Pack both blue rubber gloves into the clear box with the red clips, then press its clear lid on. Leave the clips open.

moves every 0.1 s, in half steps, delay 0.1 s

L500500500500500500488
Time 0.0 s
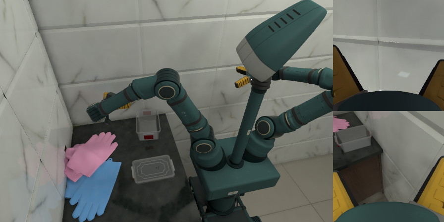C541 R598670514411535529525484595087e680630428 L444681477529533590408485535087e504625428

L502512478494502514500
L505528446484504536476
L509540420479506550500
L511542416477508554489
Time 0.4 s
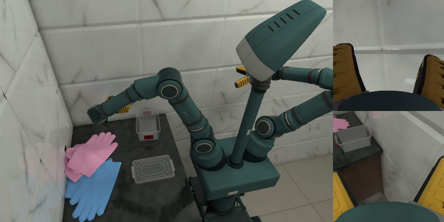C541 R598670514411535529525484595087e680630428 L445684470524543587412473538065e506624428

L509546414473510556500
L507544416471514552500
L507544414469516550500
L509544414467518550500
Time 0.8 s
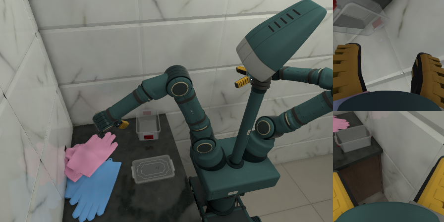C541 R598670514411535529525484595087e680630428 L447695450508568573434449554061e515620426

L509544416464520548500
L509544416464522546500
L507544416462524542500
L507544416460524538500
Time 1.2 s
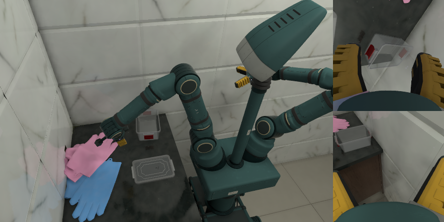C541 R598670514411535529525484595087e680630428 L449704432492584554462447576061e521618426

L509544414458524536500
L509544414456526536500
L509542418456528532500
L509544414452528528500
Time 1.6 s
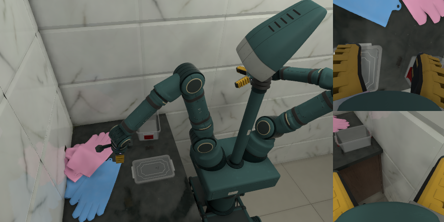C541 R598670514411535529525484595087e680630428 L450712417479592533486463592061e524617426

L509544416452528526500e496500502
L507542418452528524500
L507532434462522518500
L504516468480510508500
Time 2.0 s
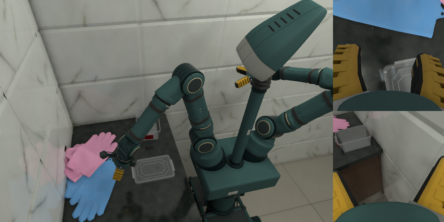C541 R598670514411535529525484595087e680630428 L452721399466594508510495599061e523617425

hold
hold
hold
L496504502
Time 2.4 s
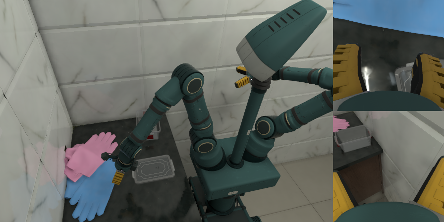C541 R598670514411535529525484595087e680630428 L452722397464593504512500599061e523618425

L472526504
L446550509
L432564509
L430564509
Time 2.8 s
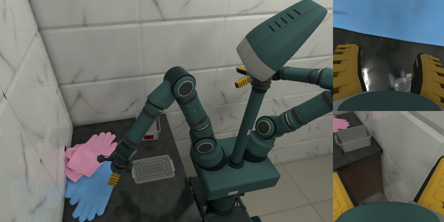C541 R598670514411535529525484595087e680630428 L445729398464593504512500599061e515620424

L432562509500500502500
L434560509
L446558509
L458556506
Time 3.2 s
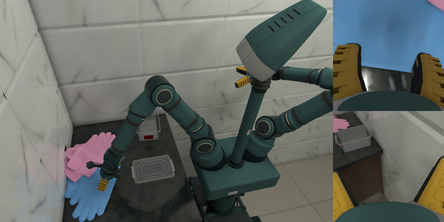C541 R598670514411535529525484595087e680630428 L431742400464593504512500599061e497629424

L474550504
L486544500
L494526500
hold
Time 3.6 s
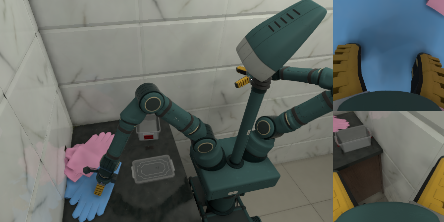C541 R598670514411535529525484595087e680630428 L426752401464593504512500599062e488637422

L498504502502500500490
L498504500502500500490
L500504500500500500490
hold
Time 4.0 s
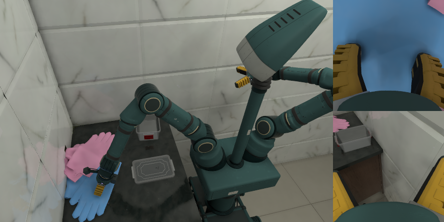C541 R598670514411534529525484595087e680630428 L426752400463593504512500599060e487637422

L498506502502502500490
L498506502502500500490
L500506502500500500490
L500508504500500498490
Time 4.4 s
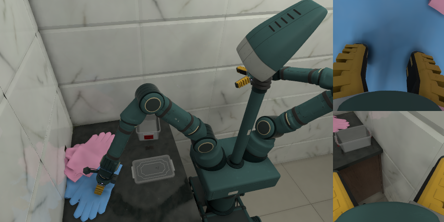C541 R599670514411534529525484595087e680630428 L426751400463593504512501599049e487637422

L500508502502500498490
L500508502502500500490
hold
L500508504502502498490
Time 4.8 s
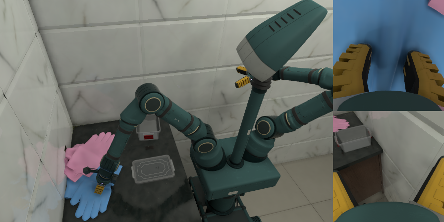C541 R599670514411534529525484595087e680630428 L426751400463593504512501599042e487637422

L500508502502502498490
L500508504502500498490
L500508504502500500490
L500508504502500500490
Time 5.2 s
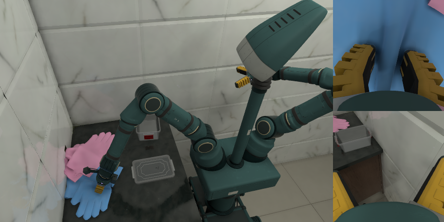C541 R598670514411534529525484595087e680630428 L426751400463593504512500599034e487637422

hold
L500508504502500498490
L500508504502500498490
L500508504502500500490
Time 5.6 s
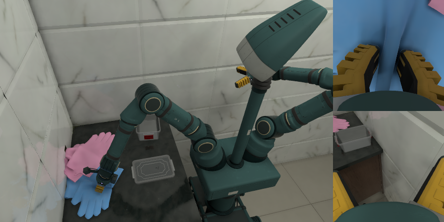C541 R598670514411534529525484595087e680630428 L426751400463593504512500599021e487637422

L500508504502500500491
L500508504500500498492
L500508502500500498494
L500508502502500500495
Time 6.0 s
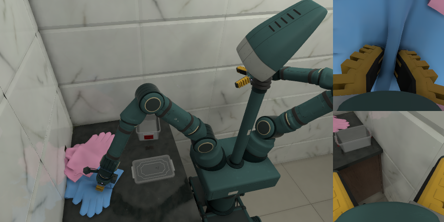C541 R598670514411534529525484595087e680630428 L426751401463593504512500599007e487637422

hold
hold
hold
hold
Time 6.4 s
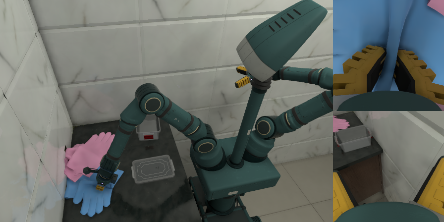C541 R598670514411534529525484595087e680630428 L426751401463593505512500599006e487637422

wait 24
L498460508
L496414516
L494384520
L498384518
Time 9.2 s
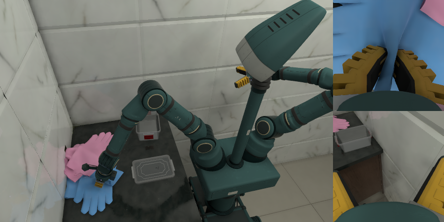C541 R598670514411535529525484595087e680630428 L426743402463593505512500599005e492633424

L496386516
L496384518
L504394530498504500500
L512404542498508500500
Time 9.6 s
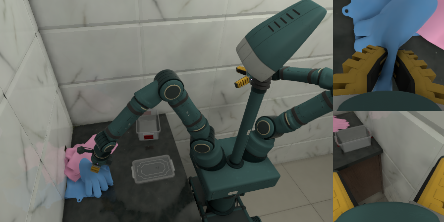C541 R598670514411535529525484595087e680630428 L425719406463593505512499599005e508623425

L525430560496518500500
L537454572494530500500
L547474586492538500500
L553482589492540500500
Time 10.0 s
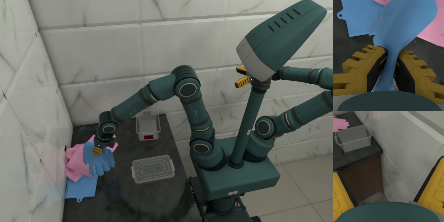C541 R598670514411535529525484595087e680630428 L430704418464593507525503597005e522618423

L555486593492540500500
L555486595492540500500e546492500
L553488593494538502500
L555488595494540502500
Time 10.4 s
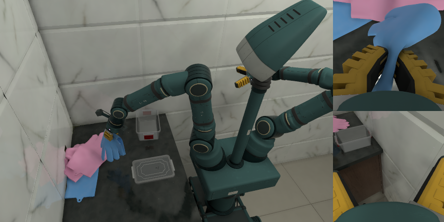C541 R598670514411535529525484595087e680630428 L441700437466593511551509586005e532616421

L555488593494540502500
L555488593494538502500
L555486595494538502500
L553486593494538504500
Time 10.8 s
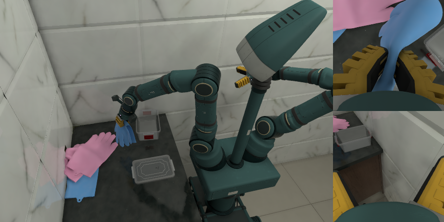C541 R598670514411535529525484595087e680630428 L454698459468593516574514565005e540615420

L555486595494540504500
L555488593494540504500
L555488595494540504500
L555488593496538506500
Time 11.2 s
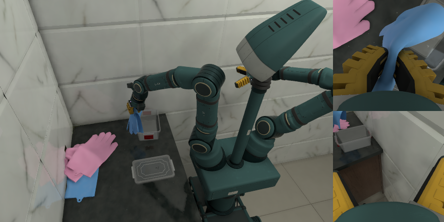C541 R598670514411535529525484595087e680630428 L466695478470593520589520541005e540615420

L555486595496538506500e486500512
L553486589496538506500
L533492556498524504500
L510498520
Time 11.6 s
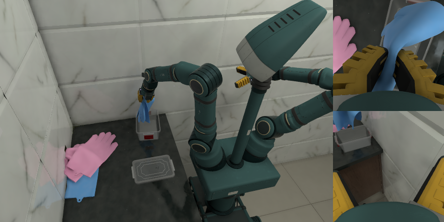C541 R598670514411535529525484595087e680630428 L475692495471593524595525518005e537615421

hold
hold
hold
hold
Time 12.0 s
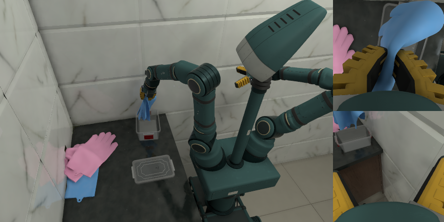C541 R598670514411535529525484595087e680630428 L477692498472593525596525515005e536615422

hold
hold
hold
hold
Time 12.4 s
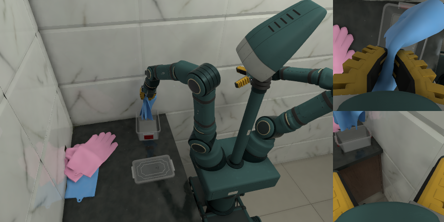C541 R598670514411535529525484595087e680630428 L477692498472592526596525515005e536615422

hold
hold
hold
hold
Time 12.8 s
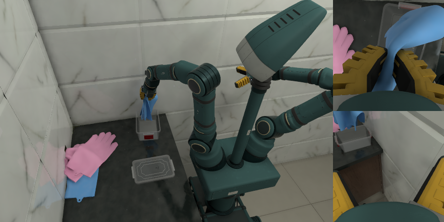C541 R598670514411535529525484595087e680630428 L477692498472592526596525515005e536615422

hold
hold
hold
hold
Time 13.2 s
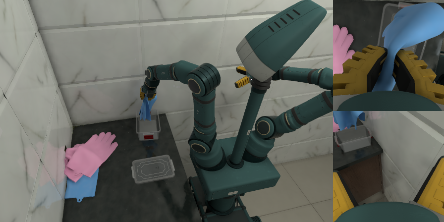C541 R598670514411535529525484595087e680630428 L477692498472592526596525515005e536615422

hold
hold
hold
hold
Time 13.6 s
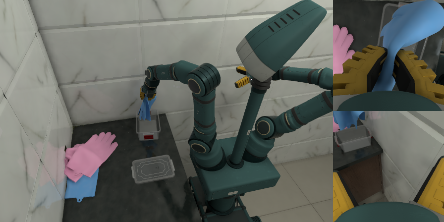C541 R598670514411535529525484595087e680630428 L477692498472592526596525515005e536615422

hold
hold
hold
hold
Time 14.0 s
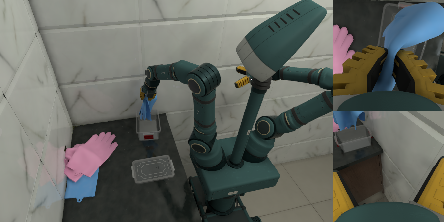C541 R598670514411535529525484595087e680630428 L477692498472592526596525515005e536615422

hold
hold
hold
hold
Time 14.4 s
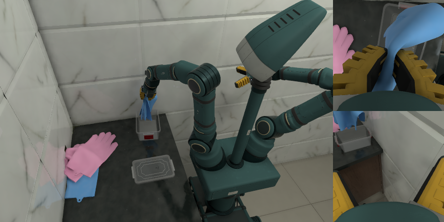C541 R598670514411535529525484595087e680630428 L477692498472592526596525515005e536615422

hold
hold
hold
hold
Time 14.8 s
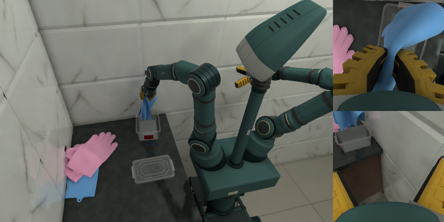C541 R598670514411535529525484595087e680630428 L477692498472592526596525515005e536615422

hold
hold
hold
hold
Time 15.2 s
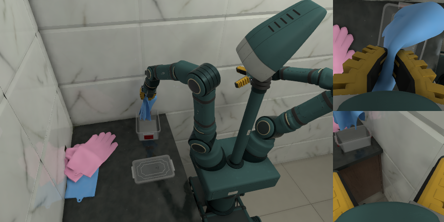C541 R598670514411535529525484595087e680630428 L477692498472592526596525515005e536615422

hold
hold
hold
hold
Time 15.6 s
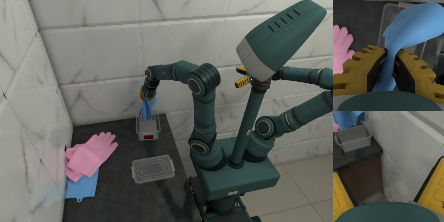C541 R598670514411535529525484595087e680630428 L477692498472592526596525515005e536615422

hold
hold
hold
L498530496490500488500
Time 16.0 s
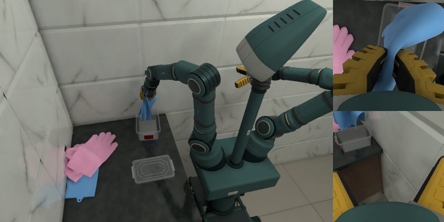C541 R598670514411535529525484595087e680630428 L477692498472592526596525515005e536615422

L496560492480500478500
L492578492474500472500
L492578494476500474500
L496578494482500480500
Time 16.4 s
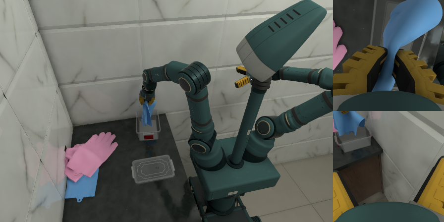C541 R598670514411535529525484595087e680630428 L476704497486598512599512512005e522618429

L498582496488500486500
L498584500
L498586502
L500578502
